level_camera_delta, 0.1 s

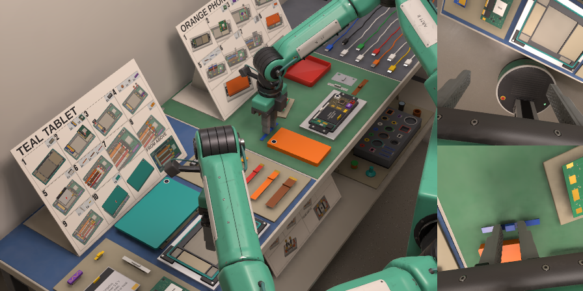R 87 1296 1543, 0 100 0, 56 0 83, 22. L -39 1091 999, 0 100 0, 34 0 94, 110. Base. Camera 1318, -3 66 75, 100 4 0

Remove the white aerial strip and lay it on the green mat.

R511481505 L500500500500500500500 B500500500
